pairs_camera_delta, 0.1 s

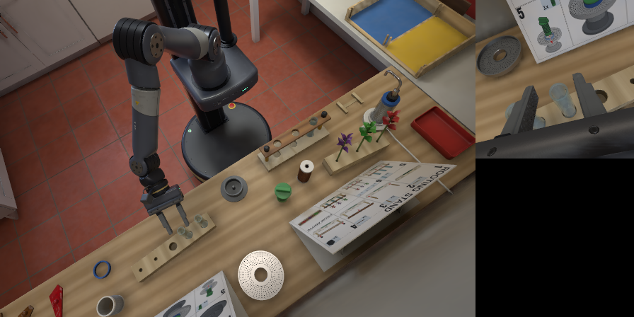R -188 212 877, 40 90 20, -90 42 -9, 46. Base. Camera 1815, -10 -40 -91

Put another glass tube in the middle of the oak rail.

position x=+5 y=+13 z=+15 rotation rx=-0.1 ry=+0.2 rz=-0.1 | base forward=+0 left=+0 turn_left=+0.0
